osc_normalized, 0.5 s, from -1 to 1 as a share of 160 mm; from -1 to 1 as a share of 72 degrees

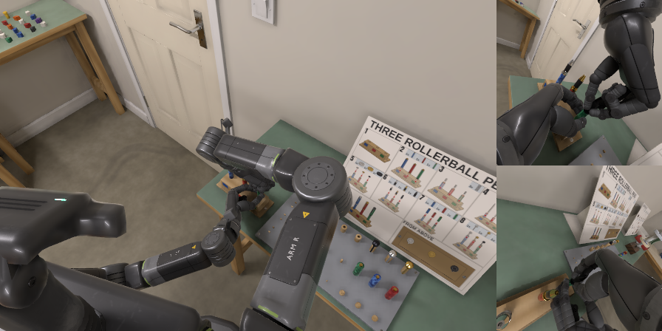R 514 -104 93, 0 0 -100, 24 -97 0, 1, tips 10 38 123, 24 54 125, 5 54 125, -10 42 56, -22 41 51. L 511 -101 57, 72 -62 -31, -65 -76 0, 9, tips 14 -35 123, 23 -58 125, 8 -59 125, -11 -43 56, -22 -42 51. Base. Camera 17 -259 868, 57 21 -79, 29 -96 -5

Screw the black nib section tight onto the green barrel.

[0.001, -0.002, 0.081, -0.004, 0.001, -0.034, 0.83, -0.076, -0.110, 0.032, 0.015, 0.062, 0.018, 0.001, 0.074, 0.028, 0.001, -0.008, 0.001, 0.000, 0.000, 0.000, 0.000, 0.000, 0.000, 0.000, 0.000, 0.000, 0.68, -0.021, 0.146, 0.052, 0.011, -0.098, 0.031, 0.008, -0.092, 0.039, 0.000, 0.000, 0.000, 0.000, 0.000, 0.000, 0.000, 0.000, 0.000]
